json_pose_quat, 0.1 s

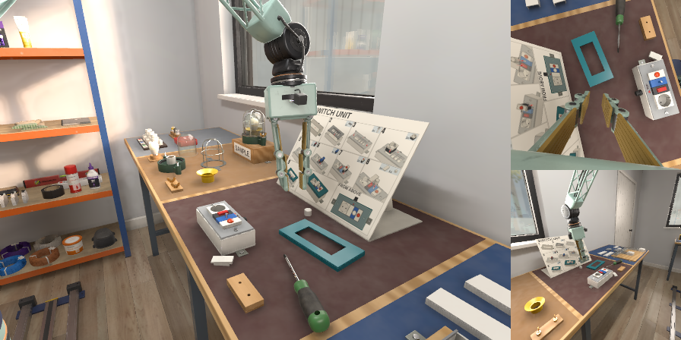R 839 -133 111, -5 -18 -98, -92 40 -3, 34. Base. Camera 412 -710 390, 45 83 -33, 87 -48 -3
{"arm": {"position": [0.839, -0.133, 0.111], "rotation": [0.072, 0.545, -0.833, 0.064], "gripper": 0.034}, "base": [0.000, 0.000, 0.000]}

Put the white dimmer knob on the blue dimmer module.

{"arm": {"position": [0.858, -0.130, 0.092], "rotation": [0.081, 0.664, -0.735, 0.107]}}
